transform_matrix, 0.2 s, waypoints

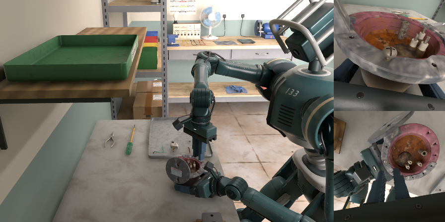R 416 63 154, 0 0 -100, 59 -81 0, 16. L 451 26 22, 70 -65 -29, -68 -74 1, 97. Base. Camera 568 956 703, -4 -92 -39, -100 5 -1
right matrix: 0.808 0.589 0.002 0.416 0.589 -0.808 0.001 0.063 0.003 0.000 -1.000 0.154; gripper: 0.016
left matrix: 0.222 -0.677 0.701 0.451 -0.187 -0.736 -0.651 0.026 0.957 0.013 -0.290 0.022; gripper: 0.097
base: 0.000 0.000 0.000

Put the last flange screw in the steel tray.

right matrix: 0.807 0.591 0.007 0.418 0.591 -0.807 0.007 0.073 0.010 -0.002 -1.000 0.149
left matrix: 0.231 -0.676 0.700 0.450 -0.186 -0.737 -0.650 0.027 0.955 0.020 -0.296 0.023; gripper: 0.087
